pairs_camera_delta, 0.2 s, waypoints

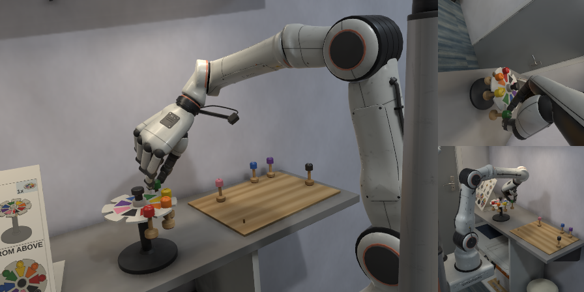R -161 87 919, -31 82 48, -52 27 -81, 8, tips 21 46 177, 22 85 178, 9 65 89, -14 61 79, -31 60 72. Base. Camera 469, -10 -96 -26

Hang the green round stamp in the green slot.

position x=-5 y=+4 z=-14 grip=-8 thumb thumb_x=+3 thumb_y=+20 thumb_z=-6 index index_x=+3 index_y=-19 index_z=-6 middle middle_x=+0 middle_y=+0 middle_z=+0 ring ring_x=+0 ring_y=+0 ring_z=+0 little little_x=+1 little_y=+0 little_z=+0 | base forward=+0 left=+0 turn_left=+0.0
